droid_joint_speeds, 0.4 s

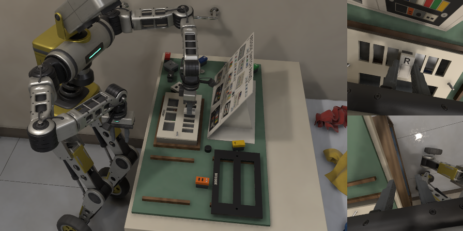R joints 95 55 -95 132 92 -88 -33, 320 -180 130, 0 0 -100, -94 -34 0, 40. L joints 97 32 -105 95 -85 78 81, 463 123 92, 0 0 -100, 34 -94 0, 25. Torso joints 401. Base. Camera 1015 -1145 1311, -33 66 -67, 89 45 1

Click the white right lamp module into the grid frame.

[0.00, 0.00, 0.00, -0.01, 0.00, 0.00, 0.00, 0.64, -0.05, -0.01, -0.02, -0.02, -0.04, -0.04, 0.00, 1.00, 0.000, 0.000, 0.000, 0.000]
